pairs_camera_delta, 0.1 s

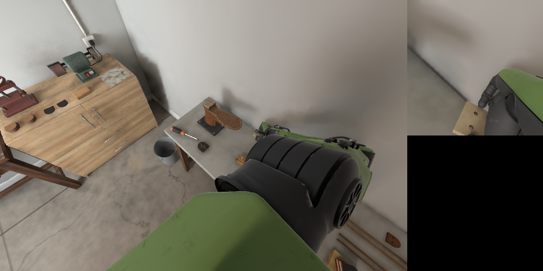R 327 -10 900, -17 40 90, 41 -80 43, 27, tips 17 18 107, 16 76 108, 6 43 68, -10 40 60. Base. Camera 828, 0 -52 -85

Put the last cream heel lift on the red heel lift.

position x=-19 y=-29 z=-21 rotation rx=+1.0 ry=-7.0 rz=-13.9 grip=-15 thumb thumb_x=-1 thumb_y=+9 thumb_z=-2 index index_x=+1 index_y=-9 index_z=-3 middle middle_x=+0 middle_y=+0 middle_z=-3 ring ring_x=+0 ring_y=+1 ring_z=-2 | base forward=+0 left=+0 turn_left=+0.0
